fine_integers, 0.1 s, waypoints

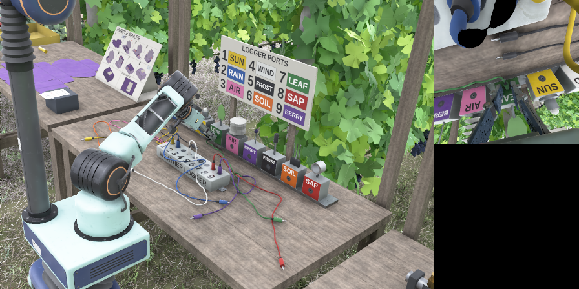R 719 394 58, 71 1 -71, -1 100 0, 23. Base. Camera -454 -942 922, 60 66 -45, 75 -65 5
71938,39427,5840,-103,23533,65,2265,0,0,0

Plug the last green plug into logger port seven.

71283,38671,7840,-8,23431,-16,2268,16,-34,0
